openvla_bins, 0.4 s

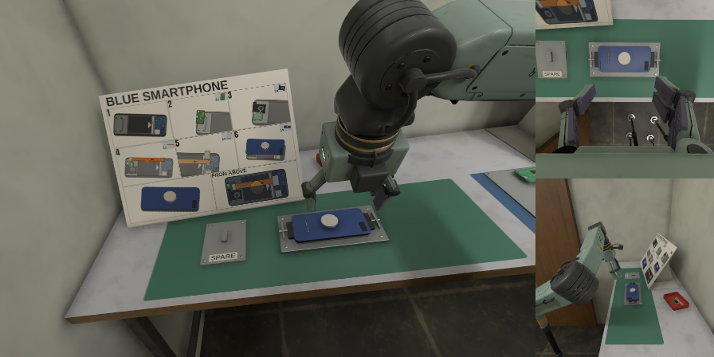R 118 31 423, 8 54 84, 99 -12 -2, 91. Camera 443, -11 -79 -60

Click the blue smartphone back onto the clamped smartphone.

done
